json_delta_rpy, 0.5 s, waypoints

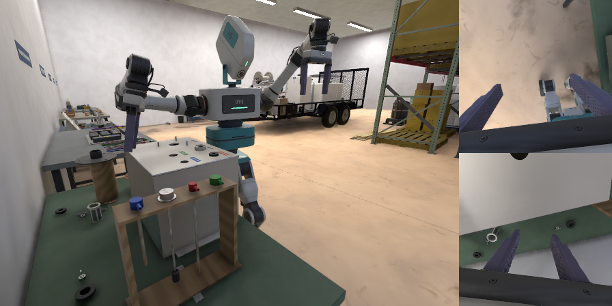R 393 -565 349, 3 -23 -97, 97 -23 8, 58. L 456 207 510, 0 0 -100, 0 -100 0, 128. Base. Camera 1153 -592 522, -85 45 -28, 47 88 -2

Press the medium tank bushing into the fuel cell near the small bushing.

{"right": {"position": {"x": -82.6, "y": -126.5, "z": -124.4}, "rotation": {"roll": 0.8, "pitch": 15.1, "yaw": -17.2}}, "left": {"position": {"x": 0.1, "y": 0.1, "z": -0.1}}, "base": {"forward": 0.0, "left": 0.1, "turn_left": 0.0}}
